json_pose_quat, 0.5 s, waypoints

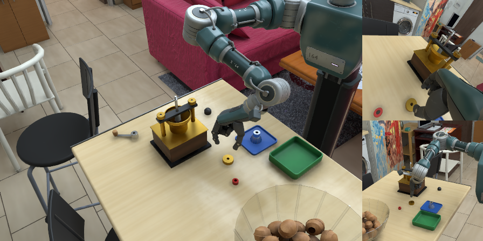R 504 -32 75, 19 8 -98, 40 -92 0, 26, tips 15 19 124, 15 76 125, 7 44 74, -10 40 66, -21 39 60. Camera 1013 424 796, -45 -59 -67, -76 65 -7
{"arm": {"position": [0.504, -0.032, 0.075], "rotation": [0.019, -0.974, -0.202, -0.101], "gripper": 0.026, "thumb": [0.015, 0.019, 0.124], "index": [0.015, 0.076, 0.125], "middle": [0.007, 0.044, 0.074], "ring": [-0.010, 0.040, 0.066], "little": [-0.021, 0.039, 0.060]}}

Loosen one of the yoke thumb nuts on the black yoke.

{"arm": {"position": [0.508, -0.103, 0.175], "rotation": [0.001, -0.998, -0.048, -0.035], "gripper": 0.019, "thumb": [0.015, 0.021, 0.125], "index": [0.015, 0.071, 0.125], "middle": [0.006, 0.044, 0.074], "ring": [-0.011, 0.040, 0.066], "little": [-0.020, 0.039, 0.060]}}
